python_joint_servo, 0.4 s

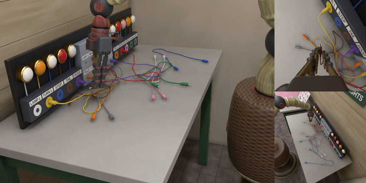R joints -19 22 24 77 8 50 -45, 668 249 898, 9 14 -99, 86 -52 1, 13. Torso joints 97. Base. Camera 127 1161 1331, 35 -84 -42, -93 -37 -4
arm.servo_j([-0.328, 0.378, 0.414, 1.350, 0.141, 0.864, -0.785])
arm.gripper.move(0.013)
torso.move(0.097)
base.move(0.000, 0.000, 0.000)

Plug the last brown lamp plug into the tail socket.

arm.servo_j([-0.352, 0.441, 0.380, 1.276, 0.002, 0.853, -0.046])
arm.gripper.move(0.007)
